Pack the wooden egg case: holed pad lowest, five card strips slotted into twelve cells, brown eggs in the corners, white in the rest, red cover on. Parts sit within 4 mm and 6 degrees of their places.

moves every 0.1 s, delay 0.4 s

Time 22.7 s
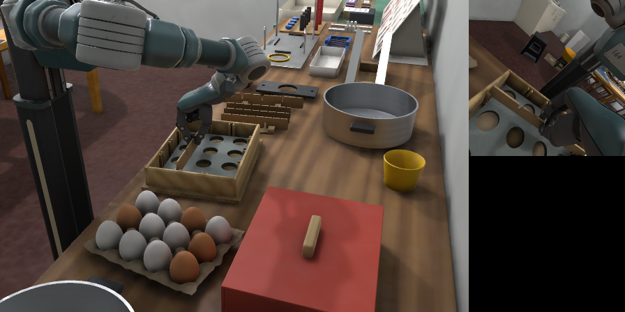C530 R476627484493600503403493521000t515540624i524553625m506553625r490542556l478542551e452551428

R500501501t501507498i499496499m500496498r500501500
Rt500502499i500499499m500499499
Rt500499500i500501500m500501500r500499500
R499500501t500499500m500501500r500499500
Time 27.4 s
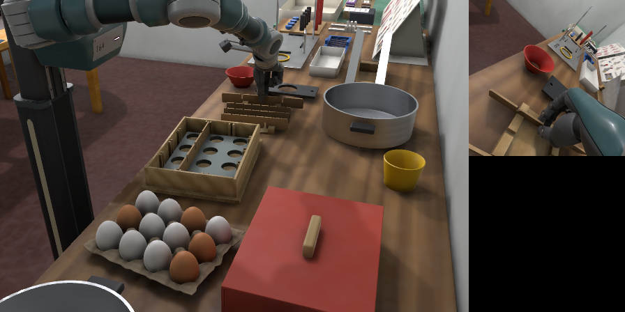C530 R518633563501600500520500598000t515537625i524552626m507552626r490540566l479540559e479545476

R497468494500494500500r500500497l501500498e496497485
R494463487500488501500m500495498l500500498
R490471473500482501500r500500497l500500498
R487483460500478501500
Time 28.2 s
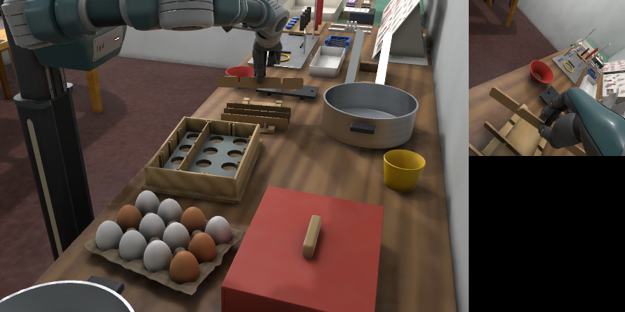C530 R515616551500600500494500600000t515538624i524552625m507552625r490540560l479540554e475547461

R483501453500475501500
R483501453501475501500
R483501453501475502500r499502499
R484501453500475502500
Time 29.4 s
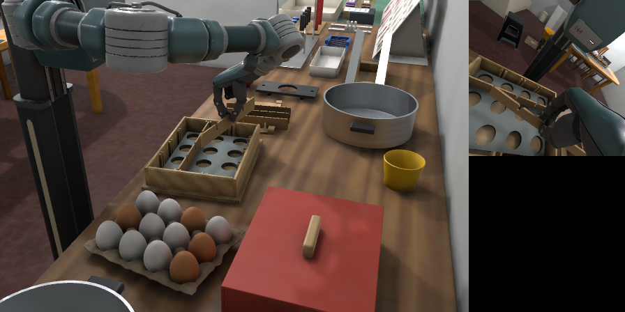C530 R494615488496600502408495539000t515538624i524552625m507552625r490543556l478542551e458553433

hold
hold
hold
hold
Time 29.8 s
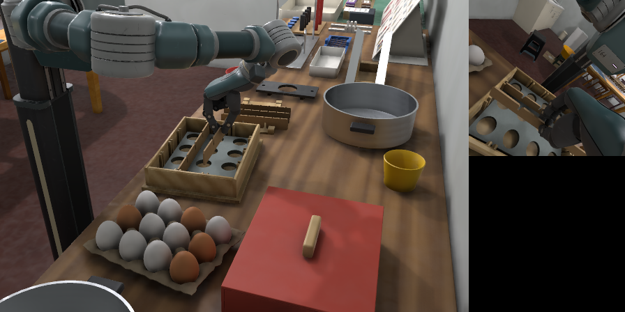C530 R491616480494600502403494524000t515538624i524552625m507552625r490543556l478542551e455553431

hold
R500499502
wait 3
R497506502500498500500
R496512502500496500500
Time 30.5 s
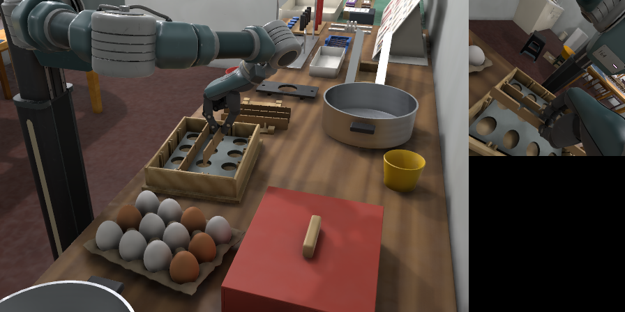C530 R491616480494600502403494524000t515538624i524552625m507552625r490543556l478542551e455553431

R496514502500497500500
R497512502
R497507501
hold
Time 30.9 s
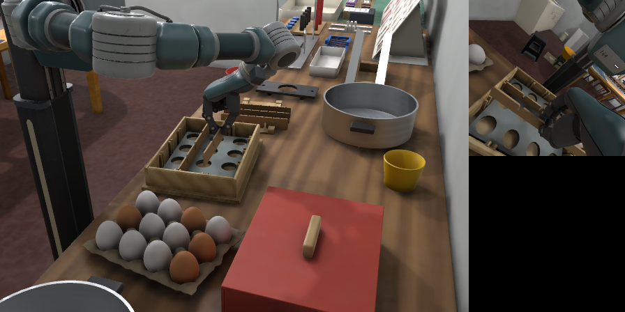C530 R490618480494600502402494521000t515538624i524552625m507552625r490543556l478542551e455555431

hold
hold
R500508501
R500517501
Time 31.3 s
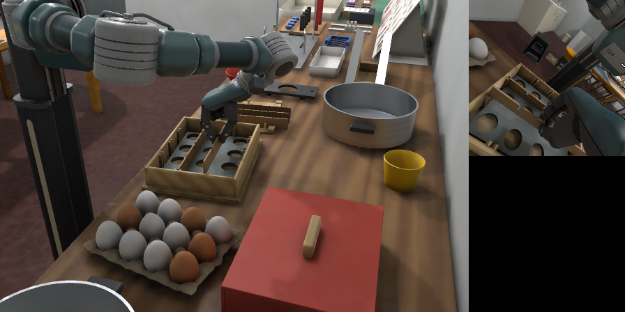C530 R489622480494600502402494520000t515538624i524552625m507552625r490543556l478542551e455556431

R500517501
R500511502
R499505502
hold
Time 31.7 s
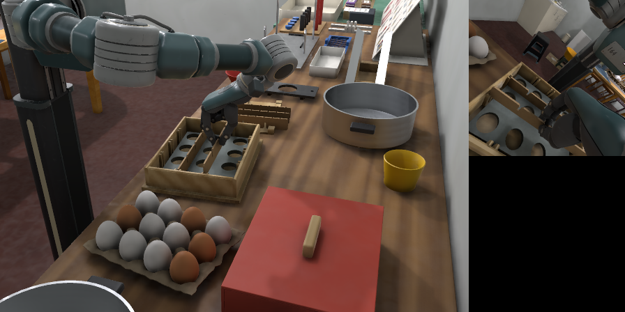C530 R489626480494600502402494520000t515538624i524552625m507552625r490543556l478542551e456558431

hold
R500500501t500504499i499498500m499497499
R500501501t500501500i500500501m500499500
Rt500499500i500501500m500501500
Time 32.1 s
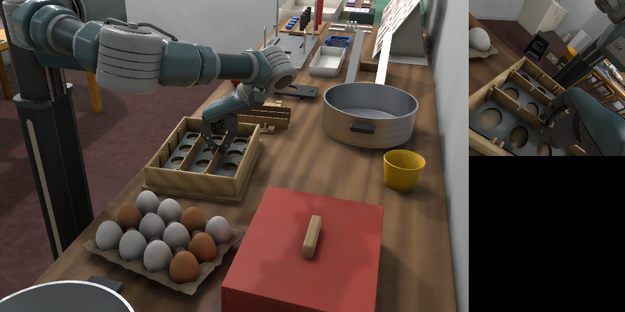C530 R490629480494600502402494520000t515538624i524552625m507552625r490543556l478542551e456560432

R499500501t500498500i500502500m500502500
R499498501t500498500i500503499m500503500
R500495502t500497500m500503500
R500487503500503500500t500492500i500509500m500511500r500498504l500499503
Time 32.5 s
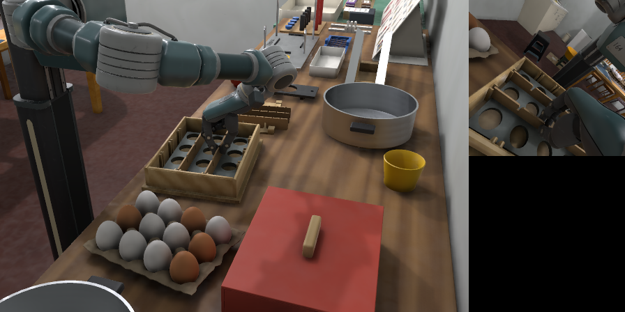C530 R490629480494600502402494520000t515537624i524553626m507552626r490543556l478542551e456560432

R501480506500508499500t500494500i500509500r500499504
R507481518499518499500r500498507l501498506
R513487531498528500500l500499504e506495506
R517493538498533500500r500500503l500500503e507497507
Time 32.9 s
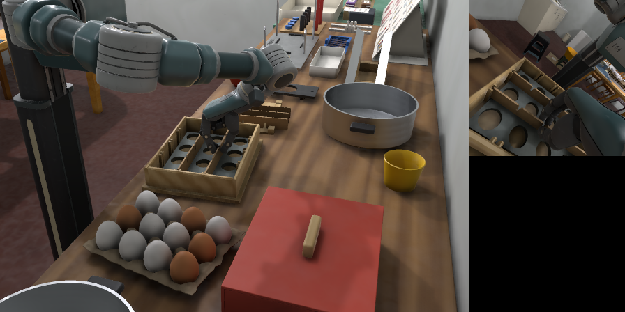C530 R490626481494600502403494522009t515533624i524557625m507557626r490542557l478541551e456559431

R517497540498535499500r500500502l500500502e506498506
R516499539499535499500r500500502
R516499539499535499500
R517499539499535499500r500500502l501500501
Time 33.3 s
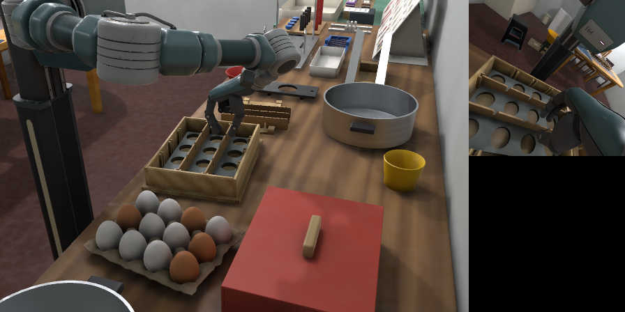C530 R495620492495600501417496556020t515529624i524564625m507565626r490541563l478540557e457556433

R517500540500534498500
R517502540500534498500
R516504538500534498500
R514510533500532498500
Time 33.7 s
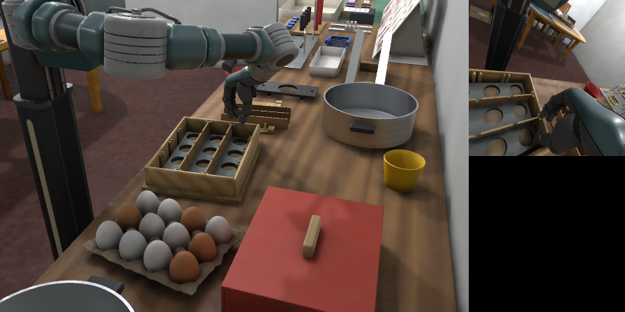C530 R503620508497600500456499590020t515529624i524564625m507565626r490541565l478539559e459555435

R510514526500527499500
R505510515500516499500
R501504505500506499500
hold
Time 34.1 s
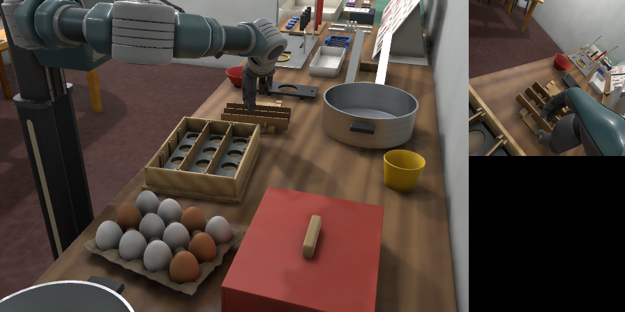C530 R510622524499600500505500600020t515529624i524564625m507565626r490541566l479540559e462550439

hold
R499510502t500502500i500498500m500496499
R499519503t500504500i500496500m500494499
R499520503
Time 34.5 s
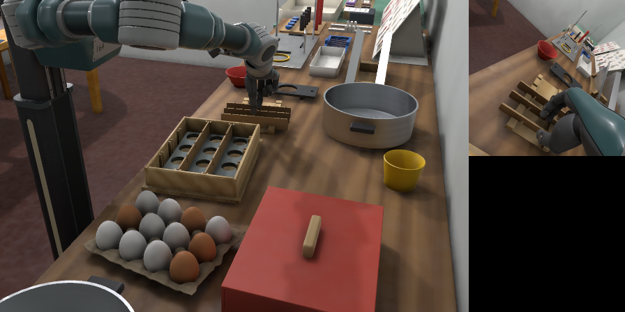C530 R512625527499600500520500598020t515529624i524564625m507565626r490541566l479540559e464547442

R500514502t500503500i500496500m500495500
R499507501499500499500t500503500i500496500m500496500
Rt500503500i500496500m500496500
Rt500503500i500496500m500495500
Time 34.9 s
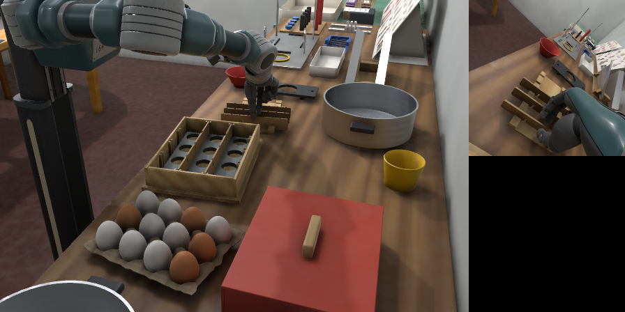C530 R511631528499600500519500598013t515532624i524561625m507560625r490541566l479540559e465550443

R500500501t500503500i500495500m500496500
Rt500503500i500495500m500496500
Rt500504500i500495500m499500500
R499499501t500502499i499499499m500499499
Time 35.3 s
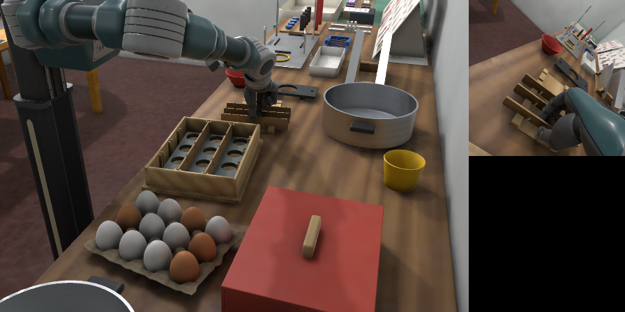C530 R511633528500600499519501598005t515536624i524556625m507555625r490541566l479540559e465550443

R499496501t500507497i499498498m500497498r500500498l500500499
R499488501t501509497i499497498m500495498r500500497l500500497
R499478500l501500497
R496467495501500500500m499495498r500500497
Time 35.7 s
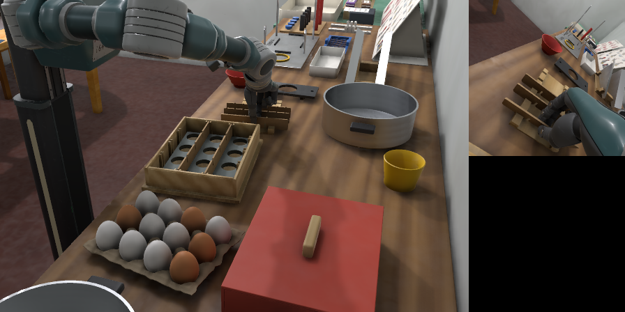C530 R511633528500600499519501598001t515537625i524553626m506553625r490541566l479540559e465550443

R491462487i499495499m499495498r500500497l501501498
R484471473l500500498
R478484461501501500500r500500497l500500498
R476494455l500500498
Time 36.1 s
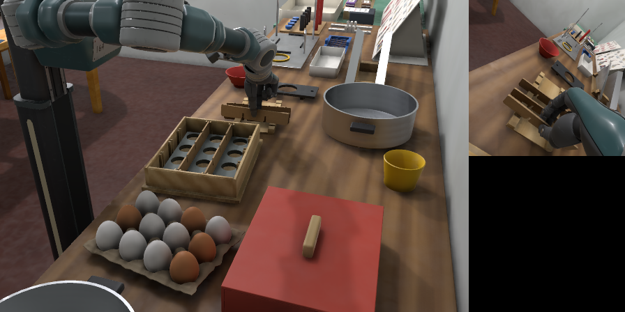C530 R511624527500600500519500598000t515539624i524553625m506552625r490541563l479540556e463546441

R476499454501501500500
R475500455501501500500r500501497l500501498
R475500455
R475500455501501500500
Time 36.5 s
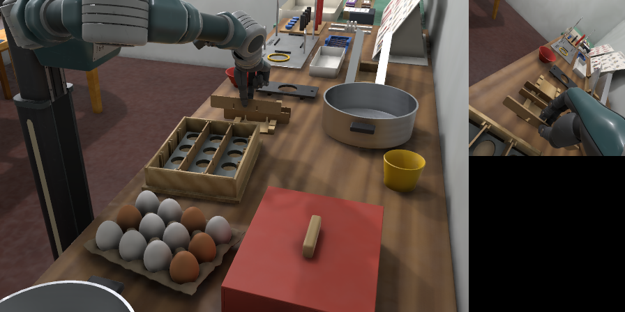C530 R503615511501600502521498598000t515538624i524552626m506552625r490540560l479540554e448543427

R475501455
R475501455r500501499l500501499
R476501457501501501500
R480503463e462508492
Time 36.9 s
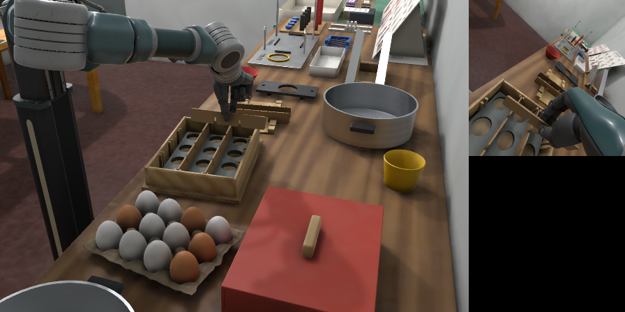C530 R492615490502600504522496597000t515538624i524552626m506552625r490541557l478541552e428547414

R485505471
R492503485
hold
R500500501
